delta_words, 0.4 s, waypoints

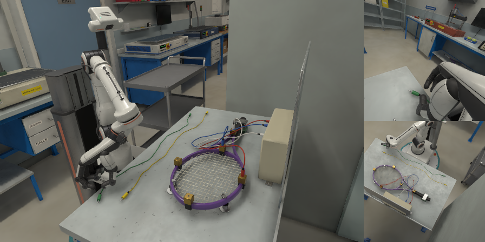R -333 595 680, 3 95 -30, -100 0 -9, 9, tips 25 45 155, 25 89 157, 9 62 105, -14 57 94, -31 55 85. Base. Camera 619, -2 44 90, 100 5 0

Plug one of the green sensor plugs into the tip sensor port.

R right 5 down 20 near 19 ccw 1 close 1t500499501i500499500m500500500r500501499l500500500 B500500500
